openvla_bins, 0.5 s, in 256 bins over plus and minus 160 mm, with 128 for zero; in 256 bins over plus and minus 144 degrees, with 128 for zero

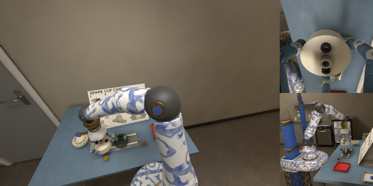R -216 286 572, 1 80 60, 31 -57 76, 90, tips 0 -54 147, 46 25 147, -46 25 146. Base. Camera 679, 0 -80 -60

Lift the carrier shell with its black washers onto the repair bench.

78 179 130 128 128 128 135 128 128 128 128 128 128 128 128 128 128 128 128
